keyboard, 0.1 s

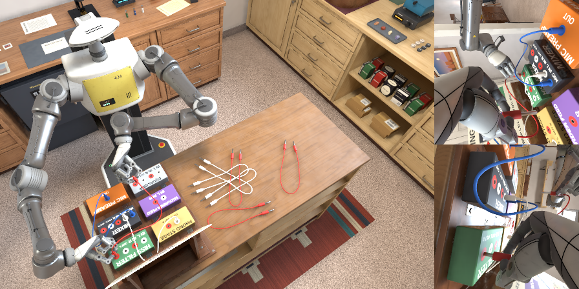R -367 1198 291, 81 54 -23, 30 -6 95, 0, tips 18 40 121, 19 63 123, 7 48 69, -11 46 61. L -305 1081 549, 62 59 -51, 64 0 77, 2, tips 17 -37 122, 19 -62 124, 7 -48 69, -11 -46 61. Base. Camera 1288, 1 83 55, 100 -2 0

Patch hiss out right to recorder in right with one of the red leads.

R> f4 L> x2
